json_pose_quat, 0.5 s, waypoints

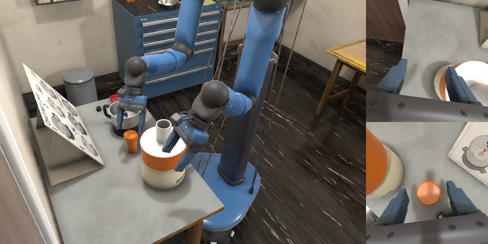R 499 77 122, 31 39 -87, 79 -61 1, 72. L 465 374 225, 52 0 -85, 0 -100 0, 72. Camera 743 915 860, -38 -67 -63, -89 46 4
{"right": {"position": [0.499, 0.077, 0.122], "rotation": [0.112, -0.867, -0.427, -0.233], "gripper": 0.072}, "left": {"position": [0.465, 0.374, 0.225], "rotation": [0.002, 0.963, -0.001, 0.271], "gripper": 0.072}}

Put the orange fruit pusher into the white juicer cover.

{"right": {"position": [0.499, 0.079, 0.091], "rotation": [0.113, -0.866, -0.427, -0.234]}, "left": {"position": [0.464, 0.374, 0.225]}}
